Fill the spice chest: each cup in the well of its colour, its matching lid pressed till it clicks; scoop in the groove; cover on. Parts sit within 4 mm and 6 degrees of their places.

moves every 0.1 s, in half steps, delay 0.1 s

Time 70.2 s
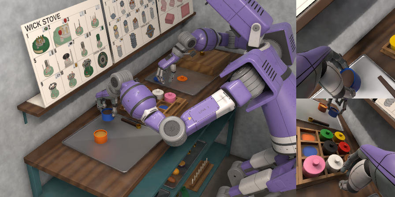C530 R523713656500600500404500471018t514530624i523563625m506563625r490540563e612675697 L461713585499600500573500432048t515485625i524423625m506421626r490459559e525692516

R479518611m500501500e511492505 L600486558501526497500
R479516604r500500501 L596488556501526497500
R480516598 L596486556501526497500t500482497r500499499
R485520581 L596486556499526498500
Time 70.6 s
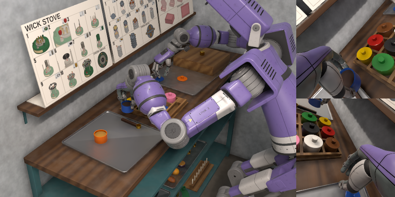C530 R519716679500600499404500471019t514530624i523563625m506564625r490540566e614673698 L482710597499600500559501419048t515485625i524423625m506421625r490458557e526695517

R488520564 L597484557500526500500
R493520539 L596486556502524499500
R496518519 L595486554501524497500
R498510508 L591492552499526498500
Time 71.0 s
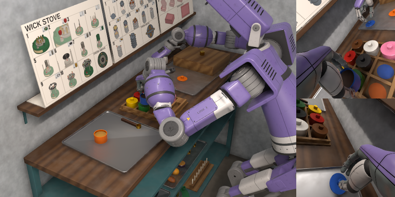C530 R516720693500600499404500471019t514530624i523563625m506564625r490540566e611675697 L502707609499600500544501410048t514485624i524423625m506421625r490457556e525697524

L584502549500526500500
L556526532500518500500
L528544517501510497500
L509542506
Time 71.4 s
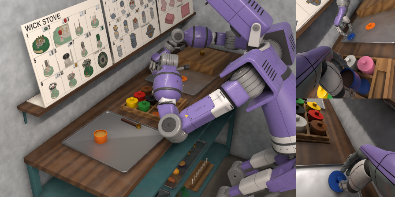C530 R516722694500600500404500471019t514530624i523563625m506564625r490540566e611675697 L519708619499600500528500404048t514485624i524423625m506421625r490457556e526700532

L503530501
L500514500
hold
hold
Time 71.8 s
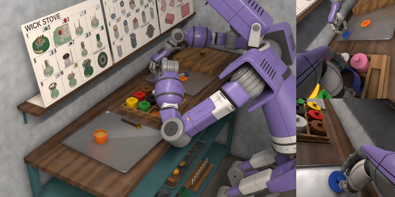C530 R516722694500600500404500471019t514530624i523563625m506564625r490540566e611675697 L520715619500600500526500404048t514485624i524423625m506421625r490457556e528703531

hold
R502510499 L500510500
R502520499 L502522499
R502524499 L502526499
R500520500 L500526500
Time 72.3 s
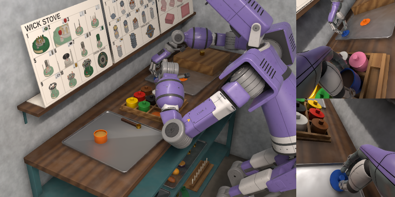C530 R516724694500600500404500471019t514530624i523563625m506564625r490540566e611676697 L520718619501600500526500404048t514485624i524423625m506421625r490457556e529704530

R500512500 L500524500
R500506500 L500522500
L500512500
hold
